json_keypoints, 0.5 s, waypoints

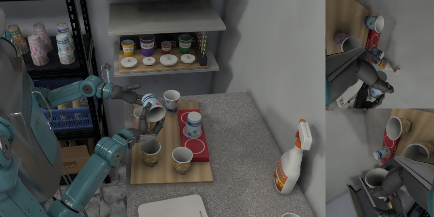R 488 -22 1135, 59 69 41, 57 0 -82, 57, tips 15 11 124, 21 82 125, 4 83 126. L 488 80 1134, 60 -67 43, -58 0 82, 88, tips 15 5 124, 21 -98 125, 4 -98 126. Base. Camera 263 -729 1812, 25 70 -67, 94 -33 1
{"right": {"points": [416.8, -105.0, 1085.4, 466.0, -21.9, 1166.4, 510.1, -22.1, 1103.3], "thumb": [15.5, 10.6, 124.1], "index": [20.8, 82.0, 125.0], "middle": [4.4, 83.2, 125.7]}, "left": {"points": [415.6, 160.6, 1083.2, 456.9, 79.7, 1178.5, 519.4, 79.9, 1090.1], "thumb": [15.4, 5.1, 124.4], "index": [21.1, -98.4, 125.2], "middle": [4.2, -98.1, 125.7]}, "base": [0.0, 0.0, 0.000]}

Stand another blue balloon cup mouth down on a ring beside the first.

{"right": {"points": [417.7, -104.2, 1085.4, 467.5, -21.1, 1165.2, 510.0, -21.3, 1104.5], "thumb": [15.5, 12.1, 124.0], "index": [20.8, 80.7, 124.9], "middle": [4.4, 83.1, 124.8]}, "left": {"points": [415.5, 154.3, 1083.2, 460.5, 73.4, 1173.2, 515.5, 73.6, 1095.4], "thumb": [15.4, -3.0, 124.4], "index": [21.1, -89.4, 125.2], "middle": [4.3, -90.1, 125.7]}, "base": [-0.7, -0.3, 0.000]}
